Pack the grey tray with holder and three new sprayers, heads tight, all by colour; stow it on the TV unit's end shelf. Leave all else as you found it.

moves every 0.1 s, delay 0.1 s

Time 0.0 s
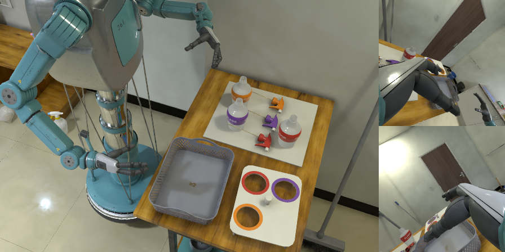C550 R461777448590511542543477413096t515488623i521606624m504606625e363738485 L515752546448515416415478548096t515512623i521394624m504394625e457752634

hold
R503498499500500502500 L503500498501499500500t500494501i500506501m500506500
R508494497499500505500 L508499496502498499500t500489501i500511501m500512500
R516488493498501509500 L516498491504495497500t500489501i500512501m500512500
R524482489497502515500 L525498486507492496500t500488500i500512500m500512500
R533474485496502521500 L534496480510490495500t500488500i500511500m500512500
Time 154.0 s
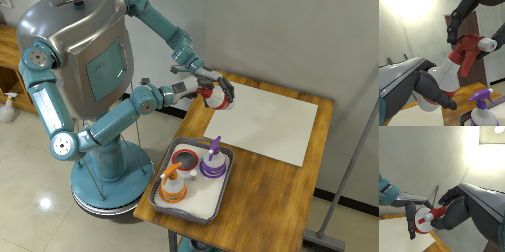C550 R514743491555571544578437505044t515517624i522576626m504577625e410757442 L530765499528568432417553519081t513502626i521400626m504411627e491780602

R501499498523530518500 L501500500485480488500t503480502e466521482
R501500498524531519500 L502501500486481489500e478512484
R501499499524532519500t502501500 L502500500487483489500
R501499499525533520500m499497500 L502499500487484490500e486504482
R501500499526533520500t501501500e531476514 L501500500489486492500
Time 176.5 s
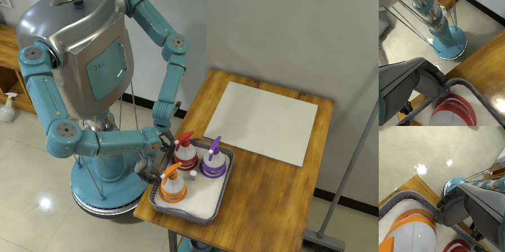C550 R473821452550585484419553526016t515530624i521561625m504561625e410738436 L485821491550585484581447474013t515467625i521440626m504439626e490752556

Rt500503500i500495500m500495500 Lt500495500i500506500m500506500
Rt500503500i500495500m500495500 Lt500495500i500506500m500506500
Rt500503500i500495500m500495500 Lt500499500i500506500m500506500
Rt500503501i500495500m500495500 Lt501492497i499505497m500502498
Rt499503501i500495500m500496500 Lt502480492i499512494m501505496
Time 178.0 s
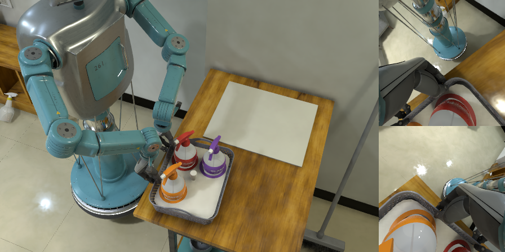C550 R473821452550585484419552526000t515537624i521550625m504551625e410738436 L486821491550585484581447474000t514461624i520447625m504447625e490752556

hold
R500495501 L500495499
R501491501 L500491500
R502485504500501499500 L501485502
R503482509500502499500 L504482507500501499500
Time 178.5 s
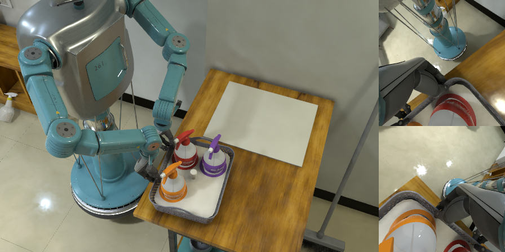C550 R473818452549585484419552526000t515537624i521550625m504551625e410737436 L486818491550585484581447474000t514461624i520447625m504446625e492751557

R508483521500504498500 L511483518500504499500
R513487534500506498500 L520487529500506500500
R518491545499508499500 L527491540500508500500
R520493551499509499500e533499521 L531494545499509500500e530492545
R519494550500509499500 L529495543499509499500
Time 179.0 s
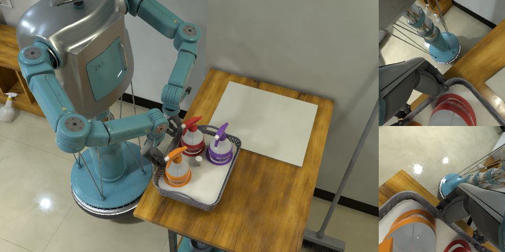C550 R479812467548585479422552534000t515537624i521550625m504551625e417736439 L495812505548585479578448466000t515461624i520447625m504447625e501748568

R517494544500508499500 L526495538500508499500
R514496536500506499500 L521496531500506500500
R511497529500505499500 L517496524500505500500
R508497520500504499500 L512497517500504499500
R506498513 L507498510
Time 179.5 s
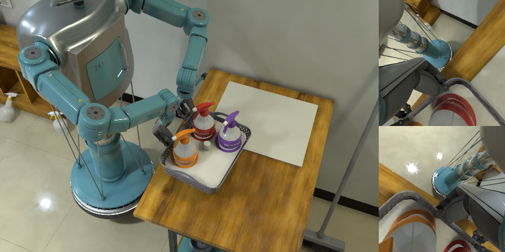C550 R486810487545585473426552543000t516537624i521550625m504551625e431737451 L507810522545585474573448457000t515461624i520447625m504447625e511745588

R503499506 L503499505
R501499503500501499500
L500499499499501500500
hold
hold
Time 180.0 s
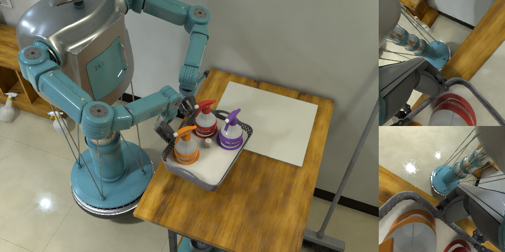C550 R487810489544586473427552544000t515537624i521550625m504551625e433737453 L509810524545585473573448456000t515461624i520447625m503447625e511744591

B500500501
B498495508
B495485520
B492474535
L497499498 B489465548
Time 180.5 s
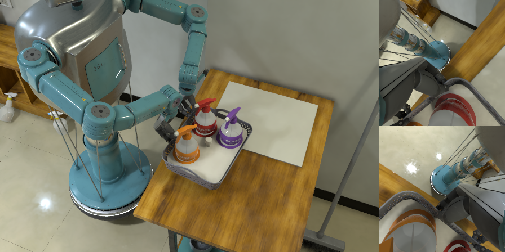C550 R487810490545586475425552541000t515537624i521550625m504551625e434737452 L507810526546585474575448459000t515461624i520447625m503447625e508744592

B487457559
B485452566
B484449570
B484447572
B485449570
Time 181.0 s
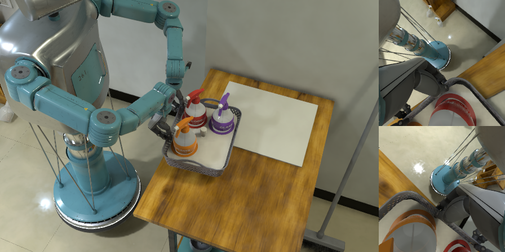C550 R482810495550586486417552522000t515537624i521550625m504551625e439737446 L493810534551585486582448478000t515461624i520447625m503447625e481744599

B486453565
B488459557
B490467546
B493476534
B495486520
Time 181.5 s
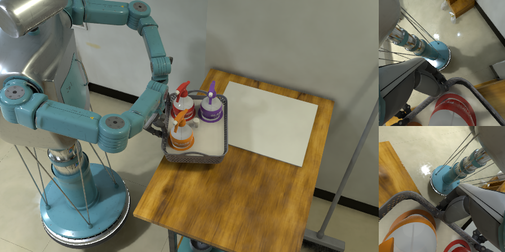C550 R478810498552585497415552504000t515537624i521550625m504551625e447737441 L480810539552585498585448496000t515461624i520447625m503447625e452744600

B498496508
B499500507
B499499516
B498497529
B497496540
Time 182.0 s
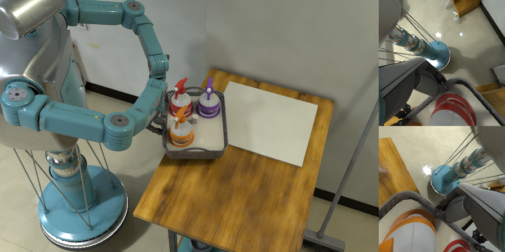C550 R478810502552586500414552499000t515537624i521550625m504551625e450737442 L477810543552585500585448501000t515461624i520447625m503447625e445744601

Lm501508496 B496496549
B495495556
B494494563
B494493570
B494493574
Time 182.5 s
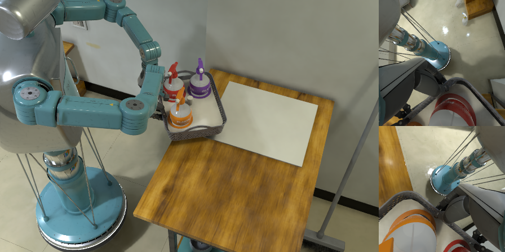C550 R475810523551586511417552481000t515537624i521550625m504551625e460737457 L467810563551585511583448519000t515461624i520447625m504446625e425744612

B494493577
B494493578
B493492578
B493493576
B494493574
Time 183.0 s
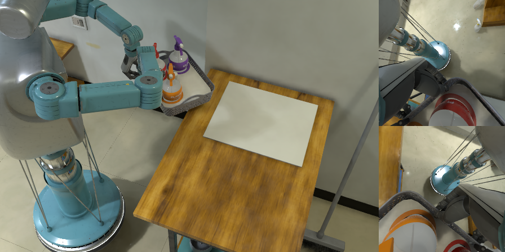C550 R465810552545586526426552458000t515537624i521550625m504551625e470737484 L445810587546585526574448542000t515461624i520447625m504446625e391744622

B495494569
B495494563
B495495556
B496495548
B497496539
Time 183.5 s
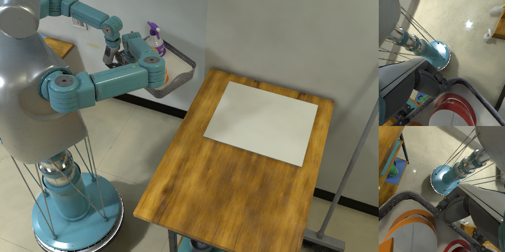C550 R451810572538586536438552441000t515537624i521550625m504551625e472737508 L423810601538585536562448559000t515461624i520447625m504446625e361744622

R500500500501500499500 B498498529
B499499518
B499499508
R500499500 B501499505
B503497512
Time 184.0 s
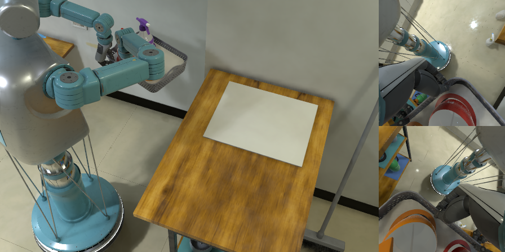C550 R445810578535585539444552436000t515537624i521550625m504551625e471737518 L415810605535585539557448564000t515461624i520447625m504446625e349744620

B505495523
B508493533
B510491542
B512490550
Lt502473487 B514488557
